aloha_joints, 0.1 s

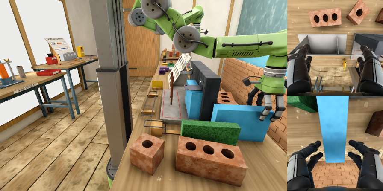R joints 10 29 3 61 144 112 45, 583 -282 871, 0 0 -100, 3 100 0, 71, tips 18 -44 147, 18 44 147, -18 44 147, -18 -44 147. L joints 28 -29 88 54 60 -148 122, 415 375 1050, 0 0 -100, 0 -100 0, 126, tips 18 74 147, 18 -74 147, -18 -74 147, -18 74 147. Torso joints 832. Base. Camera 206 -829 1167, -16 90 -40, 99 16 -3
[0.489, -0.506, 1.540, 0.938, 1.056, -2.590, 2.137, 1.00, 0.018, 0.074, 0.147, 0.018, -0.074, 0.147, -0.018, -0.074, 0.147, -0.018, 0.074, 0.147, 0.169, 0.508, 0.044, 1.060, 2.505, 1.961, 0.786, 0.56, 0.018, -0.044, 0.147, 0.018, 0.044, 0.147, -0.018, 0.044, 0.147, -0.018, -0.044, 0.147, 0.832, 0.000, 0.000, 0.000]

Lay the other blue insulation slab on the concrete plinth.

[0.489, -0.505, 1.540, 0.938, 1.056, -2.590, 2.137, 1.00, 0.018, 0.074, 0.147, 0.018, -0.074, 0.147, -0.018, -0.074, 0.147, -0.018, 0.074, 0.147, 0.169, 0.508, 0.044, 1.060, 2.505, 1.961, 0.786, 0.40, 0.018, -0.032, 0.147, 0.018, 0.032, 0.147, -0.018, 0.032, 0.147, -0.018, -0.032, 0.147, 0.832, 0.000, 0.000, 0.000]
